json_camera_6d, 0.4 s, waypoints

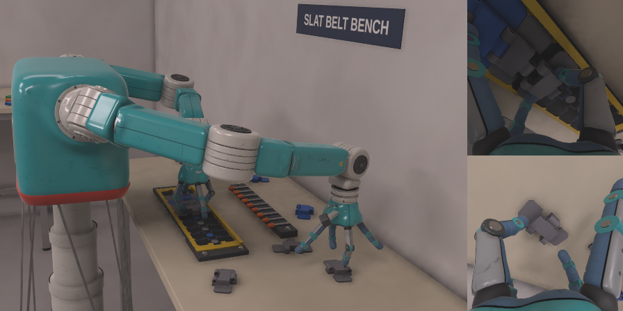R 234 214 1182, -3 96 29, -16 -29 94, 62, tips 0 -38 123, 94 0 111, 0 37 123, -94 0 111. L -109 139 1451, -3 96 29, 94 -7 35, 37, tips 0 25 122, 93 0 110, 0 -25 122, -98 0 107. Base. Camera 586, 3 -96 -29
{"right": {"position": [0.234, 0.214, 1.182], "rotation": [-0.987, 0.021, -0.157, -0.156, -0.291, 0.944], "gripper": 0.062, "thumb": [0.000, -0.038, 0.123], "index": [0.094, 0.000, 0.111], "middle": [0.000, 0.037, 0.123], "ring": [-0.094, 0.000, 0.111]}, "left": {"position": [-0.109, 0.139, 1.451], "rotation": [-0.353, -0.282, 0.892, 0.935, -0.075, 0.346], "gripper": 0.037, "thumb": [0.000, 0.025, 0.122], "index": [0.093, 0.000, 0.110], "middle": [0.000, -0.025, 0.122], "ring": [-0.098, 0.000, 0.107]}, "base": [0.000, 0.000, 0.000]}

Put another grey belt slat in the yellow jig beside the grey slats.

{"right": {"position": [0.234, 0.214, 1.182], "rotation": [-0.987, 0.021, -0.157, -0.156, -0.291, 0.944], "gripper": 0.062, "thumb": [0.000, -0.037, 0.123], "index": [0.096, 0.000, 0.108], "middle": [0.000, 0.037, 0.123], "ring": [-0.096, 0.000, 0.108]}, "left": {"position": [-0.110, 0.138, 1.457], "rotation": [-0.354, -0.281, 0.892, 0.935, -0.088, 0.344], "gripper": 0.023, "thumb": [0.000, -0.001, 0.108], "index": [0.093, 0.000, 0.110], "middle": [0.000, 0.009, 0.100], "ring": [-0.098, 0.000, 0.107]}, "base": [0.000, 0.000, 0.000]}
